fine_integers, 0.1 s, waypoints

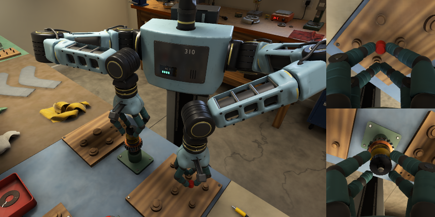R 371 -82 1015, -1 0 -100, 1 -100 0, 27, tips 18 -22 131, 19 22 131, -19 21 131, -19 -21 131. L 433 127 939, 0 0 -100, 42 -91 0, 12, tips 19 14 130, 19 -14 131, -19 -5 130, -19 5 130. Base. Camera 794 169 1467, -75 -26 -61, -32 95 0
37082,-8172,101480,31407,141,-91,2726,1848,-2178,13104,1857,2168,13072,-1857,2125,13101,-1857,-2146,13114,43295,12733,93914,-30671,-6734,-16,1183,1856,1385,13012,1857,-1418,13073,-1857,-529,13006,-1857,533,13010,0,0,0

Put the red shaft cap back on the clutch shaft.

37052,-8230,101424,30731,6588,20,2757,1866,-2295,13100,1857,2183,13061,-1857,2266,13141,-1857,-2137,13119,43091,11564,98134,-31109,-4182,8,0,1856,175,12508,1857,535,12210,-1857,1112,12054,-1857,-1110,12057,31,-29,4
